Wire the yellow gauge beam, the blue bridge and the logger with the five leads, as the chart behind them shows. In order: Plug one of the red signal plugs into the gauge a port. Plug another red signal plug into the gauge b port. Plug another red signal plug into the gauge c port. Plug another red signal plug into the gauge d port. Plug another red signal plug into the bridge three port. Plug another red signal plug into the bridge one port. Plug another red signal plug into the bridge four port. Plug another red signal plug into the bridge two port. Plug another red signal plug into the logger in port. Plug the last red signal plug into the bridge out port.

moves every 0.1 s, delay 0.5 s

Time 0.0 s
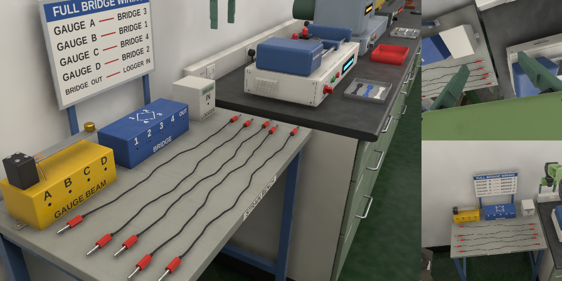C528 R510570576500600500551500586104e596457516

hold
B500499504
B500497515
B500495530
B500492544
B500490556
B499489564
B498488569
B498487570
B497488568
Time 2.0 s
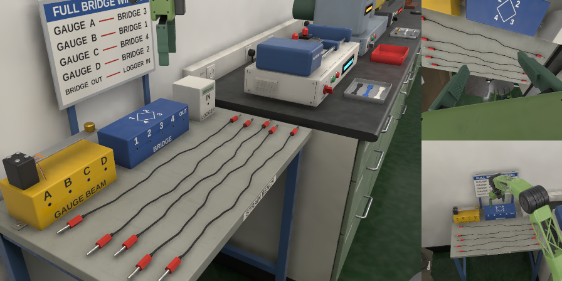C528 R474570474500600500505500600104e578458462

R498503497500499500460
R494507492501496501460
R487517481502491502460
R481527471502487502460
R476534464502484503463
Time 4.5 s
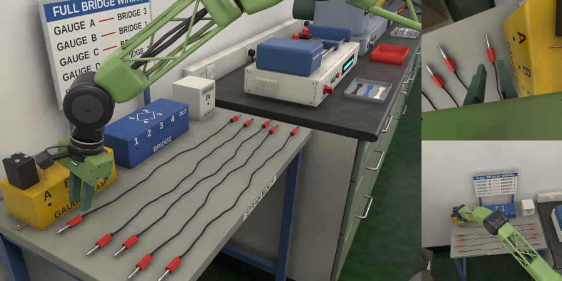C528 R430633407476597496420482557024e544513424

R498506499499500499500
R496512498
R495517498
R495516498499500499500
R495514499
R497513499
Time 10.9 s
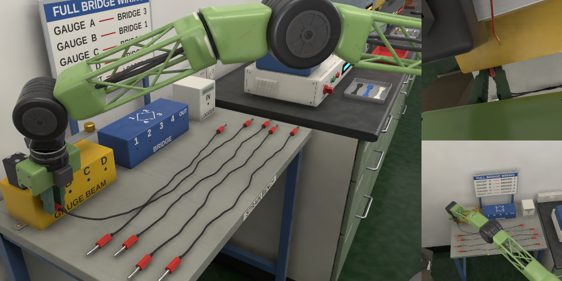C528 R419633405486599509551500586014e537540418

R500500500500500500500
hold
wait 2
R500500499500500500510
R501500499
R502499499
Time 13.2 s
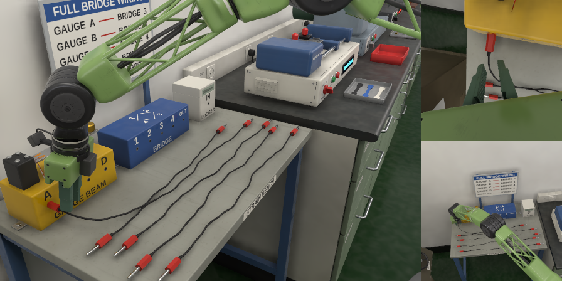C528 R431627401482598500500500600025e545514419

R521502493500469499500
R516505491500471499500
R508510489500477499500
R500516488500483500500
R497515491500489500500
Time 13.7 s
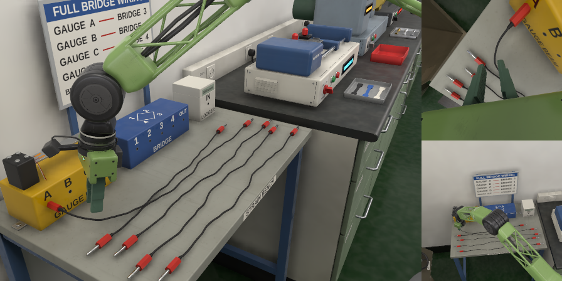C528 R444626398485598490442500582025e550502420

R497508495500494500500
R498503498
hold
hold
hold
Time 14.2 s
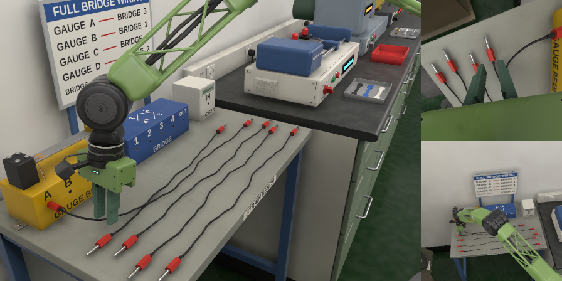C528 R448632393491599486415500553025e548505419

hold
hold
R500500501
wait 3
R499506499
R499512498
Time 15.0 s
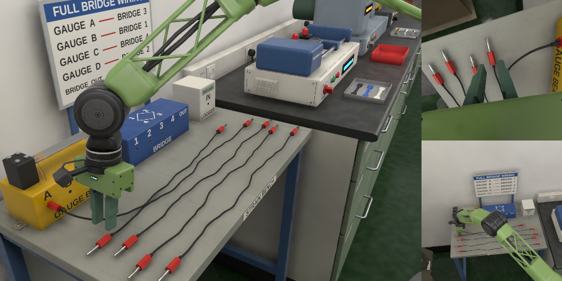C528 R448633392491599485414500551025e548506418

R499517498
R498517498
R498516498
R499513498
R500508499
R500505499
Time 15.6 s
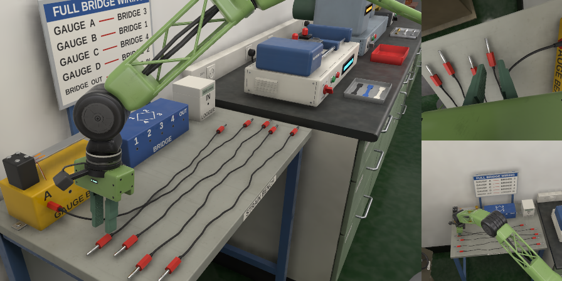C528 R447637392491599485414500551025e547510418

hold
hold
R500502500500500500482
hold
hold
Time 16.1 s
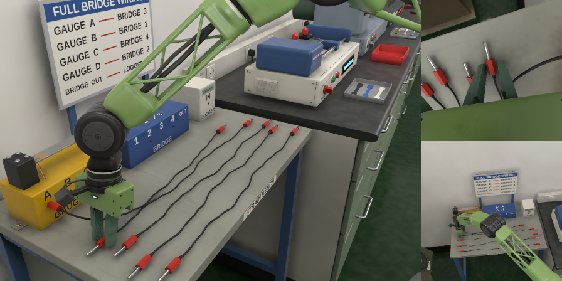C528 R447643391491599485414500551025e545514417

hold
hold
hold
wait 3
R500498501500501500500
R500495501500503500500
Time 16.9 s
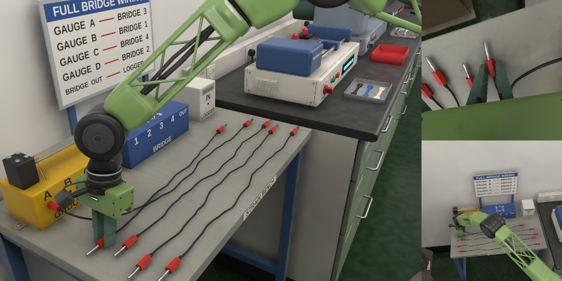C528 R447644391491599485414500551015e545514417

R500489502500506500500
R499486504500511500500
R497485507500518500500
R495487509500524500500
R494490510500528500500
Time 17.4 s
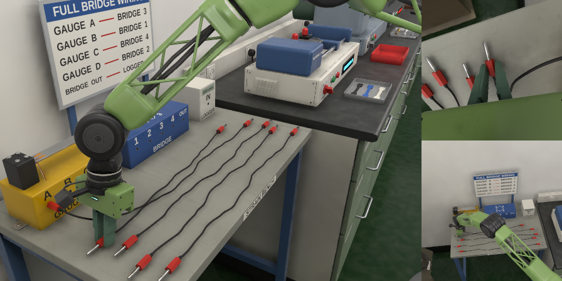C528 R447643391491599486415500553014e545513417

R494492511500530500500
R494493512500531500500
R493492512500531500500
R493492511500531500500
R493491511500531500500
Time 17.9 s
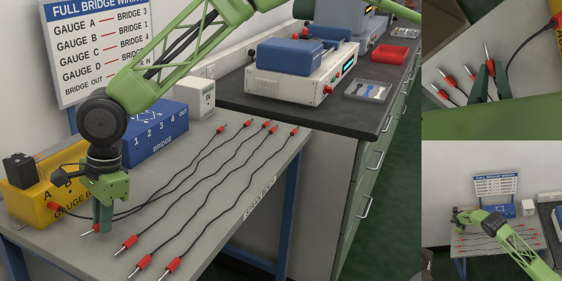C528 R445636395486598490441500581016e547508418

R493491511501531500500
R493493512501530500500
R492497511500528500500
R490500511500525500500
R488506510500519500500
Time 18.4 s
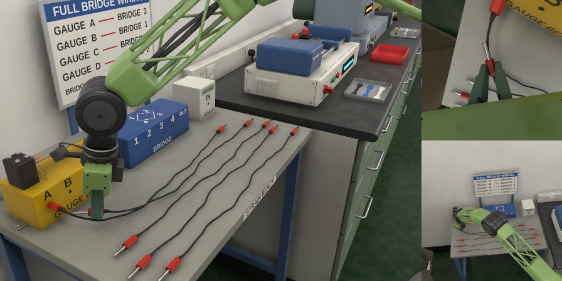C528 R441632401483599499496501600014e548507419

R488510509500513500500
R491508506500508500500
R495505503500504500500
hold
hold
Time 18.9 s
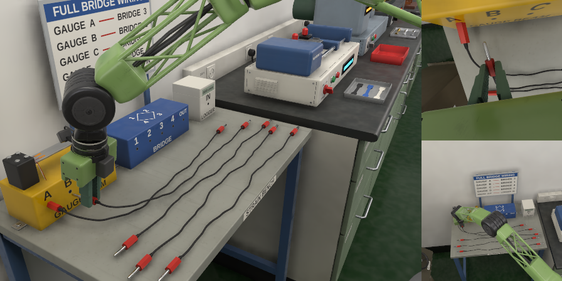C528 R436631408485599508544500590014e545512419

hold
R500500504
R501500508
R500499508
R497499506
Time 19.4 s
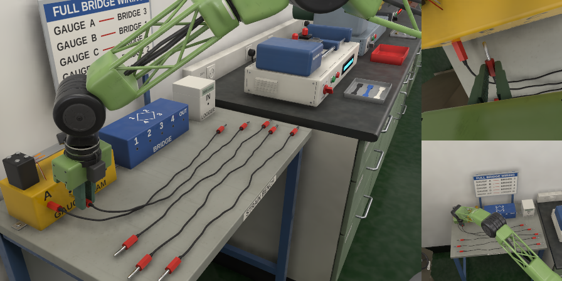C528 R433633409486599509551500586014e543517420

R494500505
R492501505
R491500506
R487499508
R488500507500500501500
R487500507
